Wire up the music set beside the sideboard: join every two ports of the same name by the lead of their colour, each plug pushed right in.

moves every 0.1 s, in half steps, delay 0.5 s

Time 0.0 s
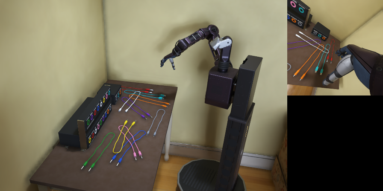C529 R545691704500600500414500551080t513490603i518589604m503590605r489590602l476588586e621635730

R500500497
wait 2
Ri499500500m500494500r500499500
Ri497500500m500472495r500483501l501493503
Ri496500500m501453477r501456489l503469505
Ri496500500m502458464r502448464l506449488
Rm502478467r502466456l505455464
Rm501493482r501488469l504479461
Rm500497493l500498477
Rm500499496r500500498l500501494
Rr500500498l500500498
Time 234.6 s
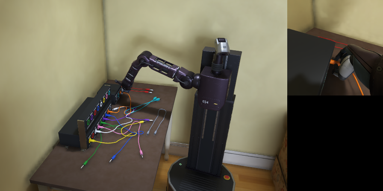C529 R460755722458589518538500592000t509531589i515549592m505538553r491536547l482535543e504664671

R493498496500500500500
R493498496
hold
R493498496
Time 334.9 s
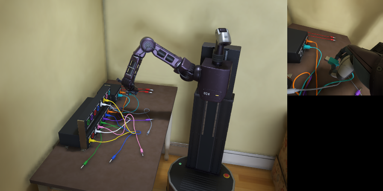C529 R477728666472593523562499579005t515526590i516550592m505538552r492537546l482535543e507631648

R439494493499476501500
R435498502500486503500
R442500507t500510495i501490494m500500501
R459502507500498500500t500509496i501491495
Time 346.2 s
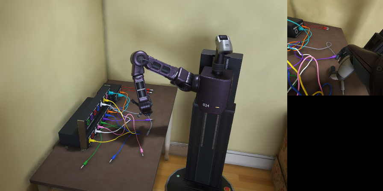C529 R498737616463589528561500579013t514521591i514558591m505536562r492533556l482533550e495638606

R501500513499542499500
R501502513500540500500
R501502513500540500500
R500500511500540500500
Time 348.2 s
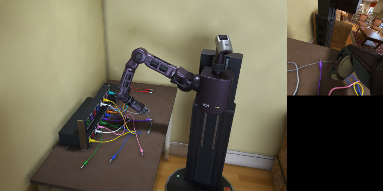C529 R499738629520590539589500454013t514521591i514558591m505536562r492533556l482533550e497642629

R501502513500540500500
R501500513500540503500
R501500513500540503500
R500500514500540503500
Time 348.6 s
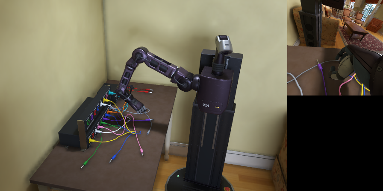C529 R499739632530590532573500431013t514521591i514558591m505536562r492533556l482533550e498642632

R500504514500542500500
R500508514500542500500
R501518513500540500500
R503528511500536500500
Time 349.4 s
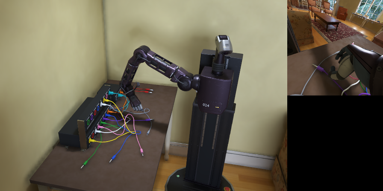C529 R499740637541590511525500403013t514521591i514558591m505536562r492533556l482533550e500644640

hold
hold
hold
hold
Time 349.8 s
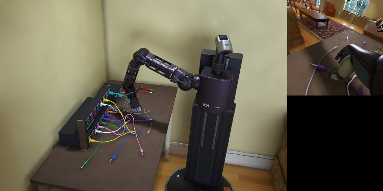C529 R499747639543590503508500400013t514521591i514558591m505536562r492533556l482533550e499649642

R516510499501496501500
R531524500501490501500
R547536499501486501500
R549542502500484500500
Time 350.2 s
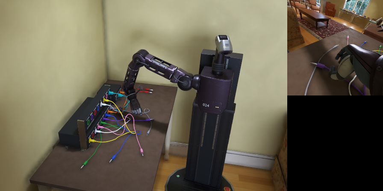C529 R499748639543590503508500400013t514521591i514558591m505536562r492533556l482533550e498651642

R542544500500488500500
R527546499500492500500
R514540497
R504534499
R501520499
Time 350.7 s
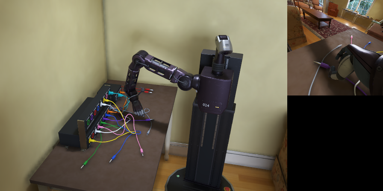C529 R504752639542591506514500401013t514521591i514558591m505536562r492533556l482533550e498653642

hold
hold
hold
hold
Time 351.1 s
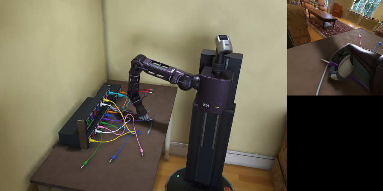C529 R510761639541591508520500402013t514521591i514558591m505536562r492533556l482533550e496660642

hold
hold
R501500501501502501500t500510500i501490500
R501500504501506501500t500503499i501497499r500500499
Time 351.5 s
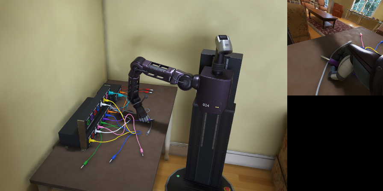C529 R510764640541591508520500402013t514521591i514558591m505536562r492533556l482533550e495663641

Rt500506497i501495497m500500498r500500498l500500498
Rt501508496i501493496m500500497r500500497
Rt501509497i501492497l501500498
Rt501506498i501494498m500500497r500500498l501500498
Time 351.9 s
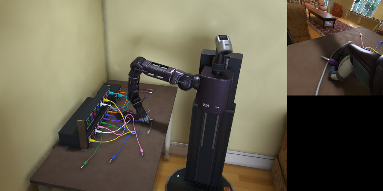C529 R510764640541591508520500402013t514521591i514558591m505536562r492533556l482533550e495662641

Rt501507497i501493497r500500498
Rm500500497r500500498l500500498
Rt501508497i502492497r500500498l500500498
R501496499m500500497r500500498
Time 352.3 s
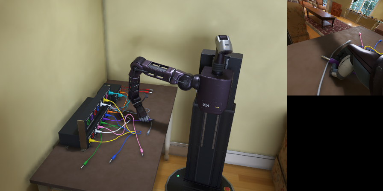C529 R510764640541591508517501401002t515529589i515551589m505536560r492533553l482533548e495663642

R501482499
R503466497i501491496m500500498r500501498l500501498
R503456497
R501458499
R501474499m500501499r499501499l500501499
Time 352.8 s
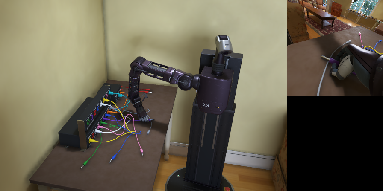C529 R510764640541591508517501401001t515530589i515551590m505536556r492533551l483533546e495662642

hold
R501498499
hold
Rr500501499
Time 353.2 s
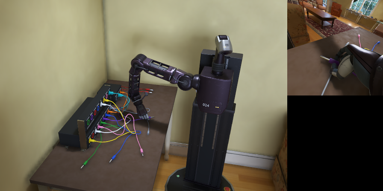C529 R510759640541591508517501401001t515529590i517550591m505536554r492534549l482534544e496657642

hold
hold
R501482499t502513492i501487492
R501464499499502499500t502517490i502484490
R501454499t503517489i502483489
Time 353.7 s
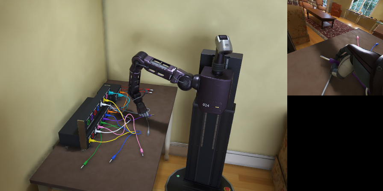C529 R510755640541591508517501401002t515529590i517550591m505537553r491535547l482535543e497654642

R501460496t503519489i502482488
R501476496r500501500
R501490499i504483489
R501498499
hold
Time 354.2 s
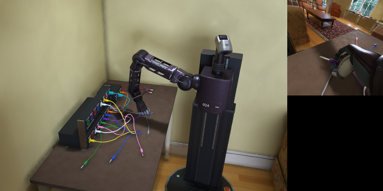C529 R510751640542591507516500401002t515529590i517550591m505537553r491536547l482535543e498651642

hold
hold
B502500502
B511500511
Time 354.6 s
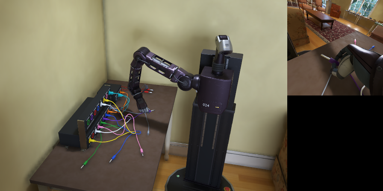C529 R510747640542591507516500401001t515530590i515550591m505537553r492536547l482535543e500647642

B526501525
B541502540
B552504551
B556504554
B554504552
B546503544
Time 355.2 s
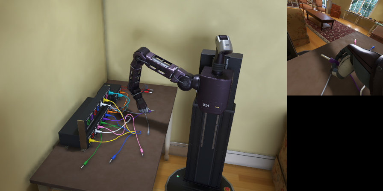C529 R510747639542591507517499401001t515530590i515550591m505537553r492536547l482535543e499647639

B532502532
B515501515
hold
hold
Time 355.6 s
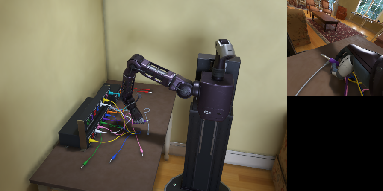C529 R501747605541590513530500405001t515530590i515550591m505537553r492536547l482535543e491647606

hold
hold
hold
hold
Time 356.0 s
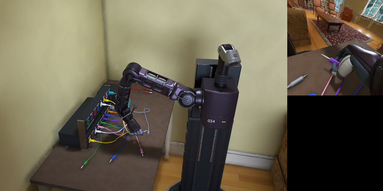C529 R498747580539590517539500408001t515530590i515550591m505537553r492536547l482535543e487647580

hold
hold
hold
Rt502518490i504482488
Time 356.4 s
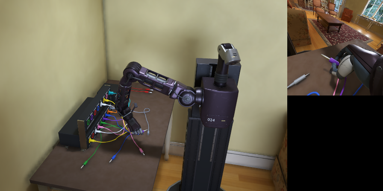C529 R498747582539591516539500408001t515530590i515550591m505537553r492536547l482535543e487647581

R501498499500498500500
R497496497500492500500
R492494497500482500500
R483490497500472500500
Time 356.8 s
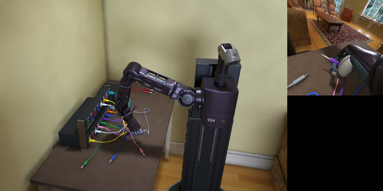C529 R498747582539591516539500408001t515530590i515550591m505537553r492536547l482535543e487647581

R479488496500464500500
R477486497501460501500
R477486497501458501500
R477484497500458500500
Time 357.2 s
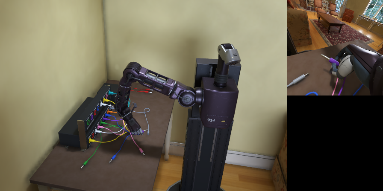C529 R497747582539591518542500409001t515530590i515550591m505537553r492536547l482535543e487647581

R476486496500458500500
R477486497500458500500
R476486496500458500500
R477484497500458500500
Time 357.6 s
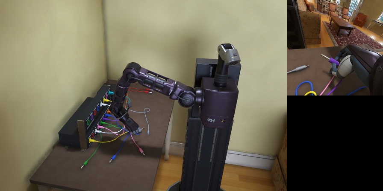C529 R493744582533591526563500422001t515530590i515550591m505537553r492536547l482535543e487646578

R477486497500458500500
R477486497500458500500
R477486497500458500500
R477484497500458500500
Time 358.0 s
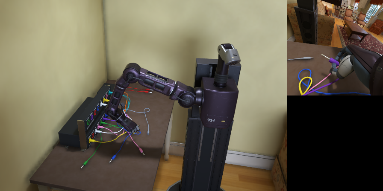C529 R488742582524591535582500443001t515530590i515550591m505537553r492536547l482535543e487645574

R479484498501458501500
R477486497501458501500
R477486497500460500500
R476486498500460500500
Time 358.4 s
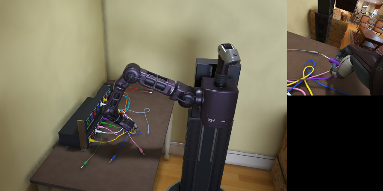C529 R482739582514591540595500468001t515530590i515550591m505537553r492536547l482535543e487644571

R477484500500458500500
R477486500500458500500
R477486497500458500500t501517490i504482487
R477486497500458500500
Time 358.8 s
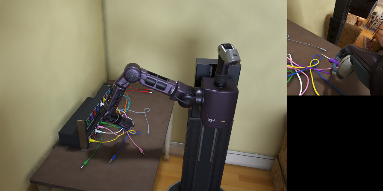C529 R477737582502590543600500496001t515530590i515550591m505537553r492536547l482535543e487642568

R479484498499458501500
R477484500499458501500
R477486500500460500500
R476486498501458501500
